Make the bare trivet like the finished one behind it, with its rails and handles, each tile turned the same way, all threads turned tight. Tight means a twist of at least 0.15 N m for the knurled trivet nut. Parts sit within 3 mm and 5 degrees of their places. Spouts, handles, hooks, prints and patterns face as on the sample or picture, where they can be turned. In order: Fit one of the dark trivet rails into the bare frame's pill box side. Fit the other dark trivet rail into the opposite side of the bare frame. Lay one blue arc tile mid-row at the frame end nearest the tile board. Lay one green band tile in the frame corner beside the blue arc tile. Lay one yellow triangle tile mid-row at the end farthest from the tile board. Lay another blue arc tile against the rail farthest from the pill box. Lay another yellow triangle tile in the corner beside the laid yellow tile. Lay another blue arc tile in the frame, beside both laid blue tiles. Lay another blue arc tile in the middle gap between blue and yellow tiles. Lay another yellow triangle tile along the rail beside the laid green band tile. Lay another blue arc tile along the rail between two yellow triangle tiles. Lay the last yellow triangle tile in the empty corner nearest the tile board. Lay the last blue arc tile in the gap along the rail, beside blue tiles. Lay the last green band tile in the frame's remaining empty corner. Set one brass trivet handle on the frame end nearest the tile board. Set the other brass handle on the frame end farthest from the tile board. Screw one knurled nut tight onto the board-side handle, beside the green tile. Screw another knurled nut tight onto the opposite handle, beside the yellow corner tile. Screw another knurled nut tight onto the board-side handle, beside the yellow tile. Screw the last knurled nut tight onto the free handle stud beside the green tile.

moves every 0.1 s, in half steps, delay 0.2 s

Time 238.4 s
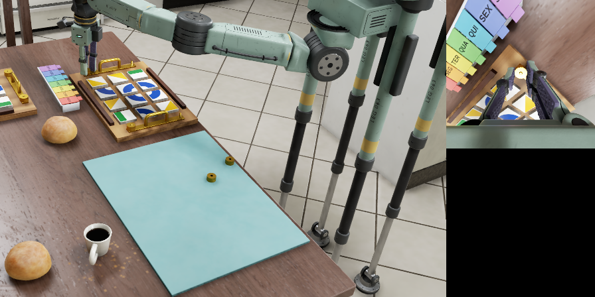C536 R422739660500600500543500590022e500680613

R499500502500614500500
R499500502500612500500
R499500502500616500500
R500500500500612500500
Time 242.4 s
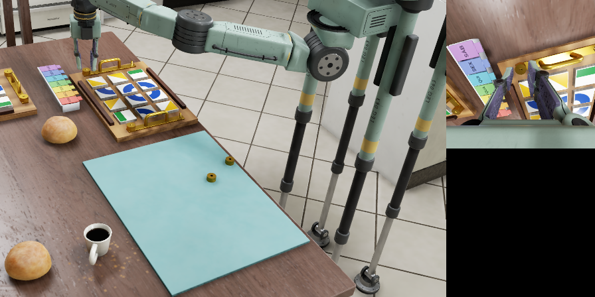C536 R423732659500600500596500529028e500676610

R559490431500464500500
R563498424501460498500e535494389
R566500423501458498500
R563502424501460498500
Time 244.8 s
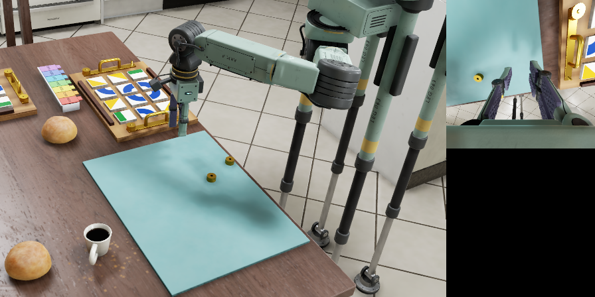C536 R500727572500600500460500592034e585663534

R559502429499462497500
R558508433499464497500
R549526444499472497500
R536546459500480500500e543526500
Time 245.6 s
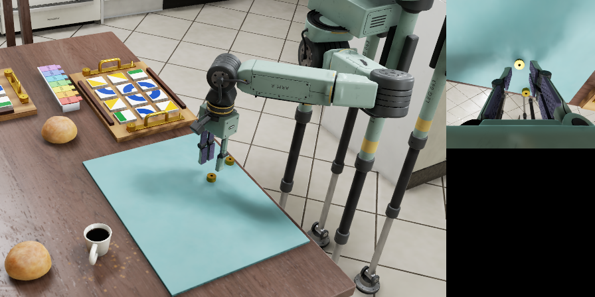C536 R520736550500600500427500569034e609668535

R500502500
hold
hold
R500506500
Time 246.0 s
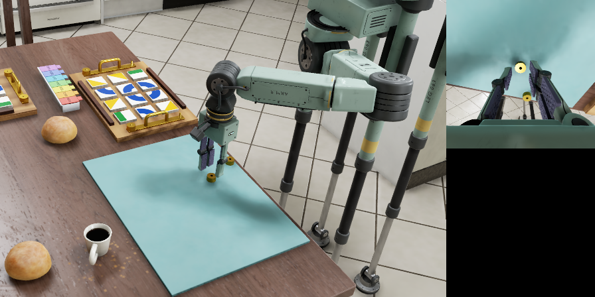C536 R520737550500600500427500569034e609668535

R500512500
R500520500
R500524500
R500522500
R500514500
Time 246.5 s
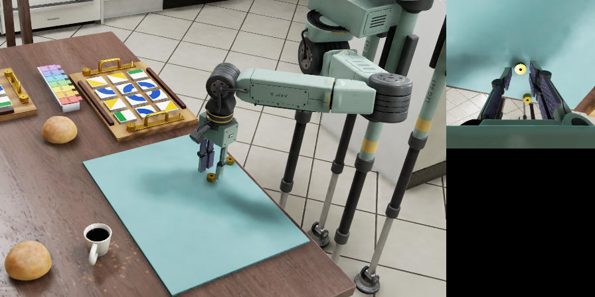C536 R520740550500600500427500569034e608670535

hold
R500502500
hold
R500500500500500500485
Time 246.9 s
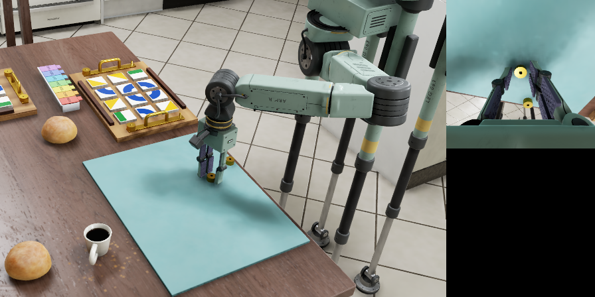C536 R520743550500600500427500569034e608671534

hold
hold
hold
hold
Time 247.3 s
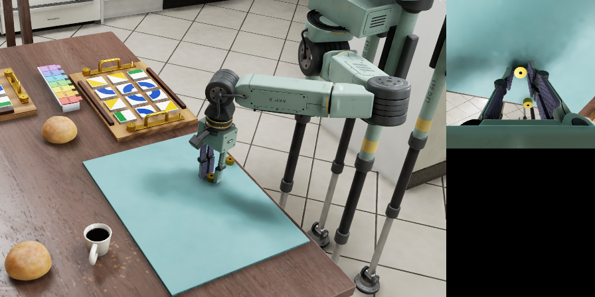C536 R520743550500600500427500569023e608671534

hold
R500500500500500500495
hold
hold
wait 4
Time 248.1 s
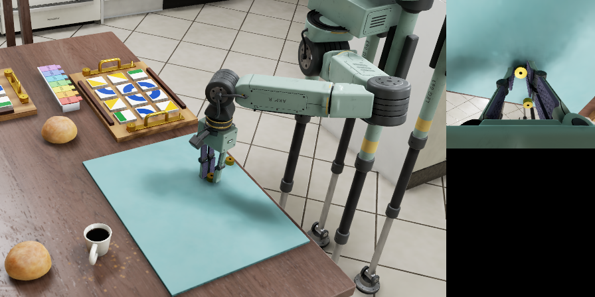C536 R520743550500600500427500569022e608671534

hold
R500488500
R499474502500498500500
R495458517500492500500
R487448538500482500500
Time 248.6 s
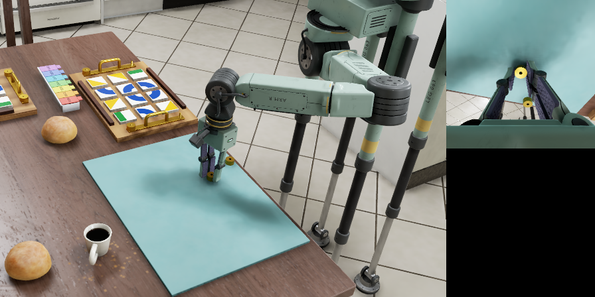C536 R520740550500600500427500568022e608669535

R476452564500472500500
R469464580500464500500
R466476592500460500500e436470502
R467484597502460501500e426500496
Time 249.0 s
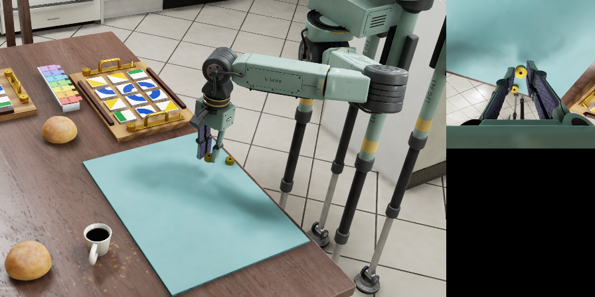C536 R516731561500600499416500554022e602662536

R466492594502460501500e422506496
R465498596502460501500e415498502
R465500596500460500500e408508503
R467502597502458501500e405510511
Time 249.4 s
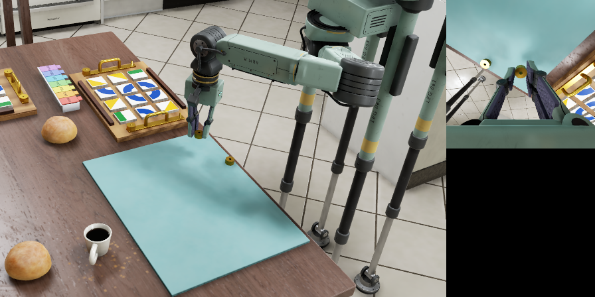C536 R508729581500600500404500528022e586660535

R466504592502460501500
R467506590502462501500
R470508583500466500500
R476510570500472500500
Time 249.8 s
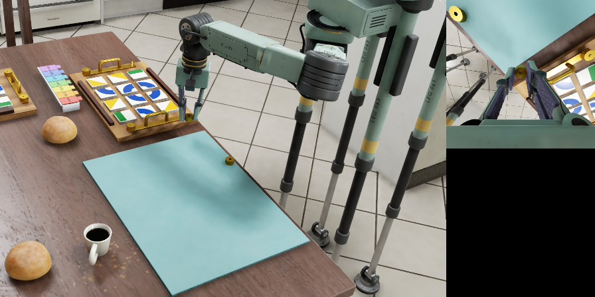C536 R500730602500600500400500497022e566659539

R482514549502482501500
R490516530502492501500
R495512513
R498506506
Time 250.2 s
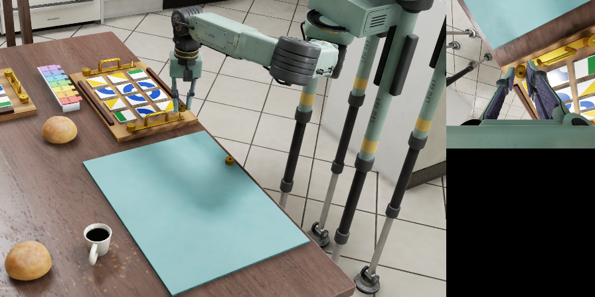C536 R497733611500600500401500486022e555657544

hold
hold
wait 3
R501504498
R501508498
